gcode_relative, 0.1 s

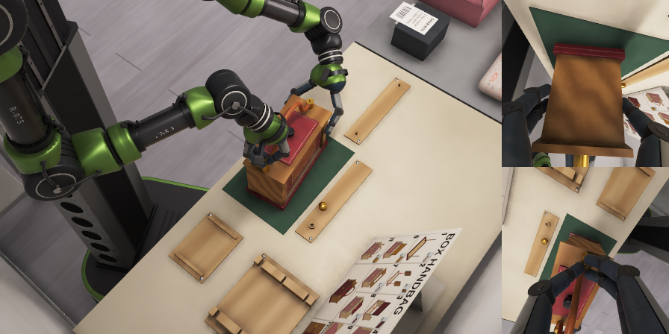R 390 -18 977, -1 0 -100, -99 -12 1, 0, tips 0 -9 145, 12 7 145, -12 6 144. L 453 179 872, -26 -77 -59, 95 -33 0, 95, tips 0 57 145, 12 -55 147, -12 -55 147. Base. Camera 551 -636 2039, -15 48 -86, 97 24 -4

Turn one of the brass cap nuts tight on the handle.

T1 G91 G1 X-0.1 Y-0.5 Z0.1 A0.1 B-0.3 C-12.1 S0.4
T2 G91 G1 X0.0 Y0.0 Z0.0 A0.0 B0.0 C0.0 S79.8
